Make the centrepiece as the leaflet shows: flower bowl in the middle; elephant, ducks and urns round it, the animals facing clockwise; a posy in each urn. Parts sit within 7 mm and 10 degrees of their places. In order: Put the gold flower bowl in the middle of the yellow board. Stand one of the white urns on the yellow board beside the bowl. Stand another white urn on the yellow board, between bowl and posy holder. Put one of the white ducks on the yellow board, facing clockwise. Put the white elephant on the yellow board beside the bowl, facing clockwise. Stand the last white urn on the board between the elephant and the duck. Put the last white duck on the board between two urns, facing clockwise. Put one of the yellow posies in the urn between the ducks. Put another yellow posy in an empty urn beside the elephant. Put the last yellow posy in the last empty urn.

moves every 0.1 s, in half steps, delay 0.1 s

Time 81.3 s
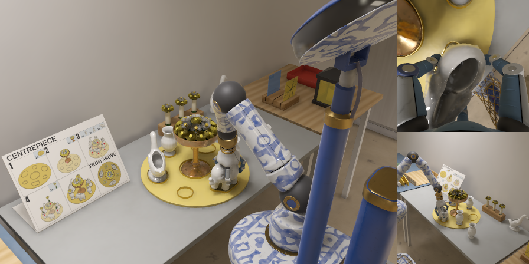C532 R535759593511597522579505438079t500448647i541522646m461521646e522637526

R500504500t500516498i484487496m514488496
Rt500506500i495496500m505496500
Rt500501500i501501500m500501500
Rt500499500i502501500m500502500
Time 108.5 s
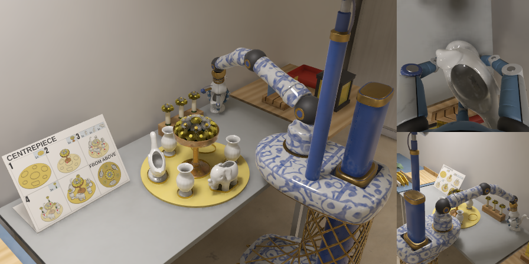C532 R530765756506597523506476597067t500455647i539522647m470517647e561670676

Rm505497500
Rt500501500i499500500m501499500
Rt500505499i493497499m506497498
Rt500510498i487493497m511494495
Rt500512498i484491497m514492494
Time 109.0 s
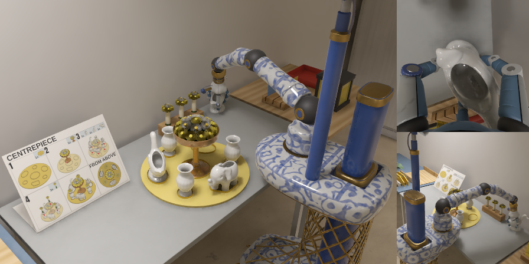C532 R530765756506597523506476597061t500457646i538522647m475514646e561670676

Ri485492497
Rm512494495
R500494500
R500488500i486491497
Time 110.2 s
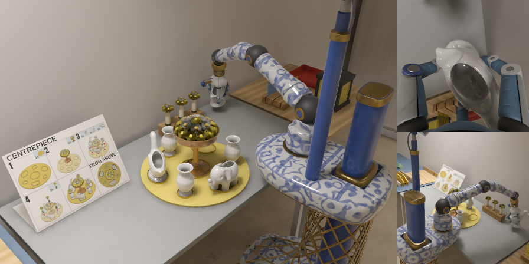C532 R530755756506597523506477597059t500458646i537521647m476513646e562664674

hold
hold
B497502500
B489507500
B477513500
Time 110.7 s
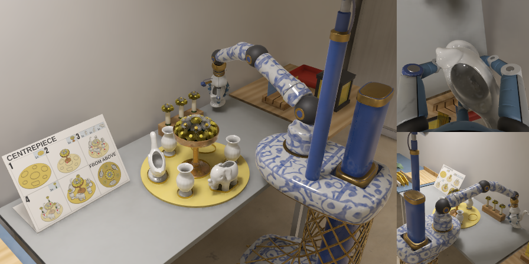C532 R531755754506597523506477597059t500458646i537521647m476513646e563664672

B468519500
B463522500
B465521500
Rt500510498i486491496m512496496 B471517500
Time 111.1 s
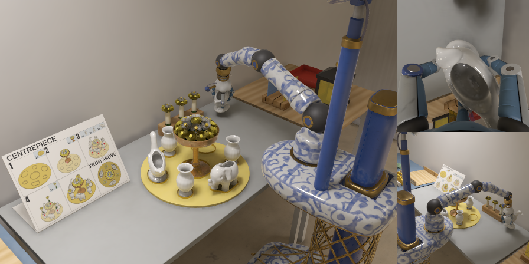C532 R536755737506597523506477597059t500458646i537521647m476513646e568664656

B480512500
hold
hold
hold
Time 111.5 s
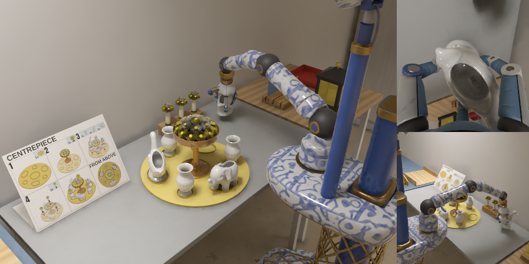C532 R538755732506597523506476597059t500458646i538521647m476514646e570664650

hold
hold
hold
R500496500
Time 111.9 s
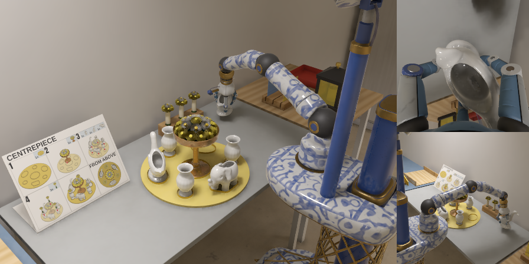C532 R538755732506597523506477597059t500458646i538521647m476514646e570664651

R500488497500502500500
R499478494500504500500
R495468484500508500500
R490458470500514500500i485492496m511496497
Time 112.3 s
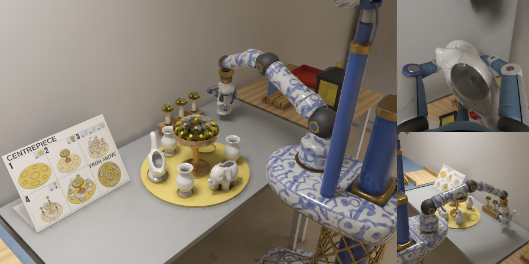C532 R538751731507597523510477597059t500458646i538521647m476514646e570662649

R481450446500524500500
R472448424500534500500
R466450409500542500500
R463458402498548499500
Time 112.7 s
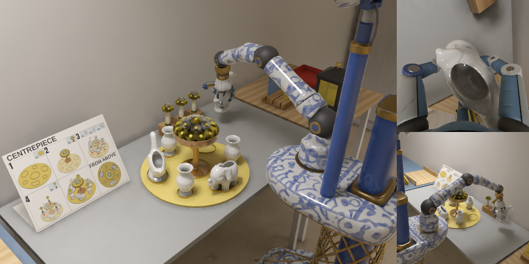C532 R533741716511597521532476592059t500459646i538521647m476514646e565650638

R462470404498552499500
R460480407498552499500
R459490409498552499500
R459502409497552500500
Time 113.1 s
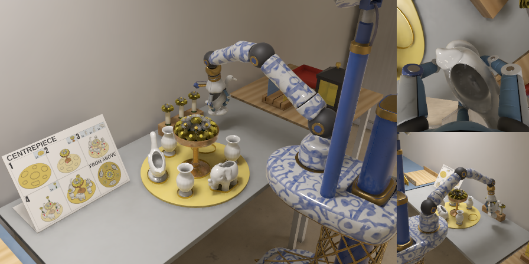C532 R525737696519597515564476573059t500459646i538521647m476514646e558645626

R456510409499552502500
R456516409498552499500
R454524405498552499500
R455530403498548499500
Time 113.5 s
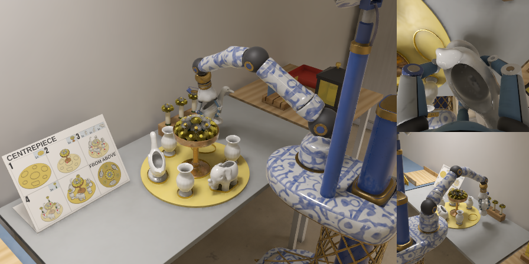C532 R514742673523597506589477539059t500459646i538521647m476514646e551646616

R459534414500540500500
R467536430500530500500
R479532454498520499500
R489526474500512500500
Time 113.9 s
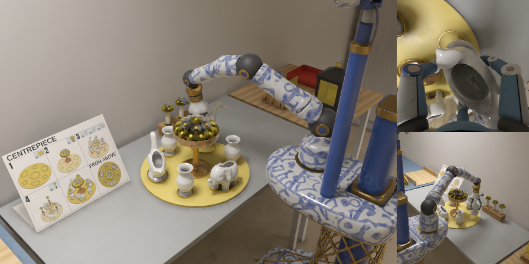C532 R508749660524597501595476520059t500459646i538521646m476514646e546650610

R496518489
R498512496499502502500
R498504499
hold
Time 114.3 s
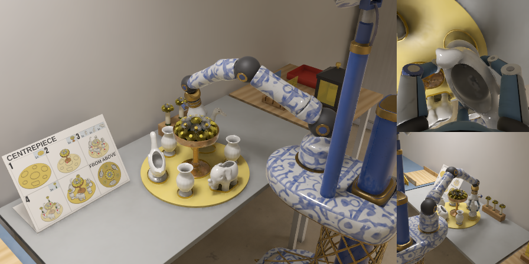C532 R507752659523597501596477519059t500459646i538521646m476514646e545651610

hold
hold
hold
R500504500500502497500
R500512503
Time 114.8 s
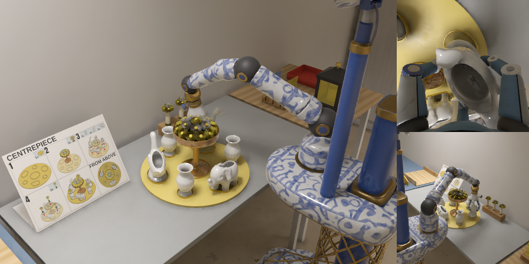C532 R507752659524597500595476518059t500459646i538521646m476514646e544652610

R499522504502504497500
R499526504502504497500
R499526502
R500524500
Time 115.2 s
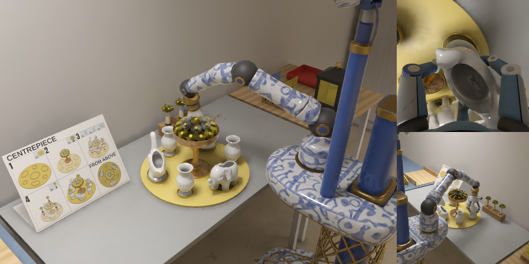C532 R507758660526597501595474516059t500459646i538521646m476514646e542657611

R500516500500502500500
R500510500
R500506500
R500504500t500507498i488494497m508497497
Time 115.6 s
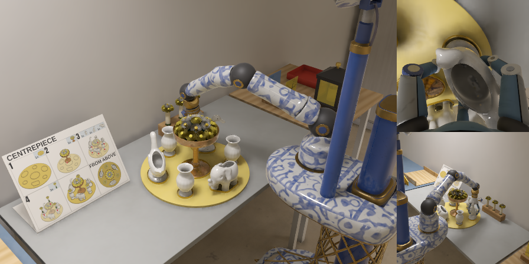C532 R507762660526597500595474515059t500459646i538521646m476514646e542659612

Rt500503499i496498499m503499499
Rt500499500i501500500m499500500
Rt500498500i501500500m499501500
Rt500498500i502500500m499501500
Rt500498500i502501500m499501500
